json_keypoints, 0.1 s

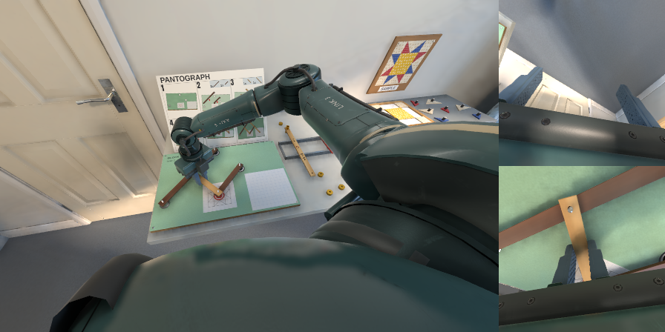R 494 -114 41, 1 0 -100, 28 -96 0, 19. L 415 379 330, 0 0 -100, 0 100 0, 110. Base. Head -35 49. Camera 93 -44 532, 54 -37 -75, -57 -82 0
{"right": {"points": [493.0, -114.4, 160.7, 488.2, -95.7, 40.7, 499.2, -132.9, 40.7]}, "left": {"points": [414.5, 378.6, 449.5, 414.8, 443.8, 329.7, 415.0, 313.8, 329.4]}, "base": [0.0, 0.0, 0.000], "head": [-0.604, 0.851]}

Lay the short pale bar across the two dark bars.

{"right": {"points": [494.0, -115.0, 160.7, 486.0, -87.6, 40.8, 501.7, -141.1, 40.5]}, "left": {"points": [414.6, 378.6, 449.5, 414.9, 443.9, 329.6, 415.1, 313.9, 329.3]}, "base": [-0.2, -0.1, 0.000]}
